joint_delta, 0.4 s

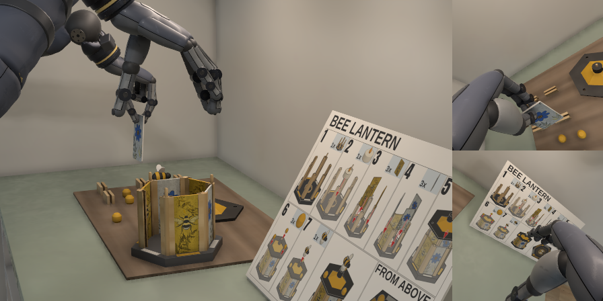R joints 76 52 -42 106 -117 101 -141, 554 -279 314, 0 0 -100, 100 0 0, 96, tips 15 -12 123, 21 106 124, 4 106 125, -13 107 122, -28 104 102. L joints 69 61 -58 97 57 -75 43, 613 363 185, 2 -2 -100, -98 -19 -2, 0, tips 15 -39 123, 23 -53 125, 7 -52 125, -9 -40 59, -21 -40 54. Torso joints 636. Camera 386 -1223 470, 25 94 -22, 97 -26 -1

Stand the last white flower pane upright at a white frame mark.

L544394475577430361695500t501491497i499504499m499505497r499499498l500500498
